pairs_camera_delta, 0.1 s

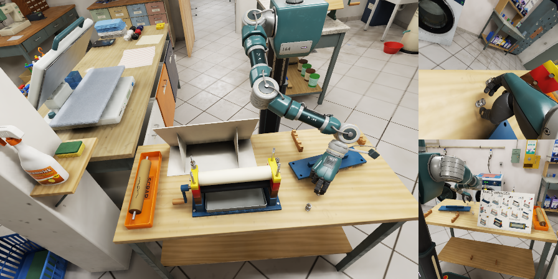R 437 182 830, 6 74 67, -67 53 -52, 35, tips 15 22 124, 23 71 125, 6 72 125, -10 40 66, -21 39 60. Base. Camera 1630, -10 -70 -71

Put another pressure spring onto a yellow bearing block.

position x=+0 y=+14 z=+14 grip=+1 thumb thumb_x=+0 thumb_y=+0 thumb_z=+0 index index_x=+0 index_y=+0 index_z=+0 middle middle_x=+0 middle_y=+0 middle_z=+0 ring ring_x=+0 ring_y=+0 ring_z=+0 little little_x=+0 little_y=+0 little_z=+0 | base forward=+0 left=+0 turn_left=+0.0
